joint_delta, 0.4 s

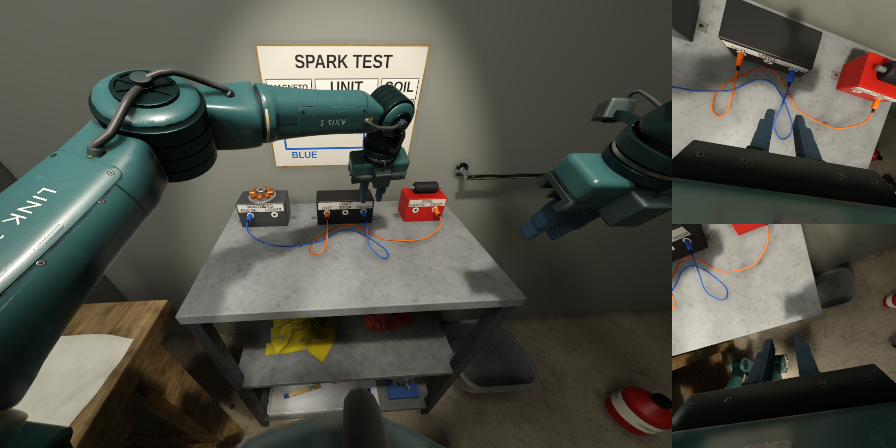R joints 130 68 -102 123 -78 90 -130, 400 -269 216, 34 4 -94, 9 -100 0, 27. L joints 112 -1 -107 61 -82 78 -107, 588 -31 153, 35 4 -94, 21 -98 4, 27. Torso joints 334. Camera 116 8 417, 80 7 -59, 9 -100 0

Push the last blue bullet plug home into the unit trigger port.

L541497517537520549533500
